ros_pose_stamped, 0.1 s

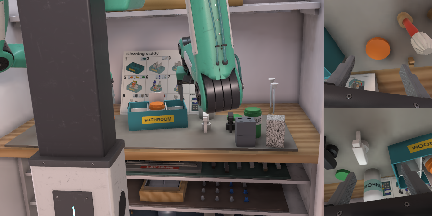R 465 -211 946, 42 1 -91, -4 100 0, 80. L 588 173 901, 20 -7 -98, 32 95 0, 80. Base. Camera -858 -316 1287, 95 16 -28, 15 -99 -5
right_pose: {position: {x: 0.4646, y: -0.2108, z: 0.9458}, orientation: {x: -0.021, y: 0.976, z: 0.003, w: 0.217}}
right_gripper: {position: 0.0800}
left_pose: {position: {x: 0.5879, y: 0.1728, z: 0.9006}, orientation: {x: 0.162, y: 0.981, z: -0.018, w: 0.106}}
left_gripper: {position: 0.0802}
base: {forward: 0.0000, left: 0.0000, turn_left: 0.000}

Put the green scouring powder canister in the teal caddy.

right_pose: {position: {x: 0.4446, y: -0.2710, z: 0.9521}, orientation: {x: -0.042, y: 0.975, z: 0.008, w: 0.216}}
left_pose: {position: {x: 0.5880, y: 0.1729, z: 0.9005}, orientation: {x: 0.162, y: 0.981, z: -0.017, w: 0.106}}
base: {forward: 0.0000, left: 0.0001, turn_left: 0.000}
